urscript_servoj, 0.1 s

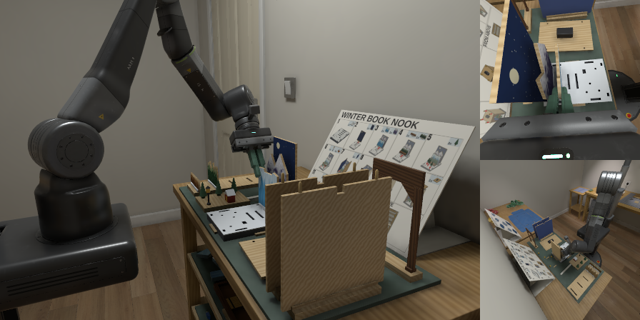R joints -23 42 99 -37 60 139, 512 7 126, 0 -57 -82, -100 1 0, 5. Torso joints 483. Base. Camera 143 -770 377, 36 90 -24, 92 -38 -3
servoj([-0.3981, 0.7331, 1.7295, -0.6522, 1.0522, 2.4216])
rq_move(243)
set_torso([0.483])
set_base([0.000, 0.000, 0.0000])

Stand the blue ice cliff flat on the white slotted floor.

servoj([-0.3979, 0.7419, 1.7326, -0.6571, 1.0418, 2.4299])
rq_move(254)
set_base([0.000, 0.000, -0.0005])
